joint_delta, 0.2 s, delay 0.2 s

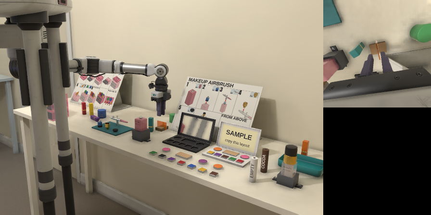R joints 34 85 91 71 94 88 27, 457 -583 889, -1 1 -100, 74 -67 -1, 21. Torso joints 685. Base. Camera -1147 -452 1364, 96 -8 -27, -8 -100 1

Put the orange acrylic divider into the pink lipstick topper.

R505491509493511485501497 B500500500
